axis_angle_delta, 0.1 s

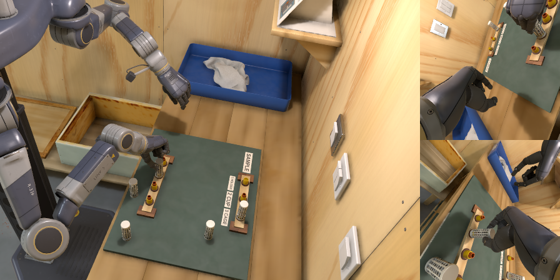R 405 28 93, 37 -4 -93, 16 99 2, 10, tips 15 28 124, 15 62 126, 7 45 63, -10 42 56, -22 41 51. L 415 249 164, 18 27 -95, -84 54 0, 11, tips 15 -29 124, 15 -65 125, 7 -43 74, -9 -40 66, -22 -39 60. Base. Camera 624 -722 996, -6 70 -71, 98 18 10

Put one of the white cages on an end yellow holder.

right position: 0.0 0.0 0.0; gripper: 0.0; thumb: 0.0 1.1 -0.3; index: 0.2 -1.1 -0.3; middle: 0.0 0.0 0.0; ring: 0.0 0.0 0.0; little: 0.1 -0.1 0.1
left position: 0.0 0.0 0.0; thumb: 0.0 0.0 0.0; index: -0.1 0.1 0.0; middle: 0.0 0.0 0.0; little: 0.0 -0.1 -0.1
base: 0.0 0.0 0.0
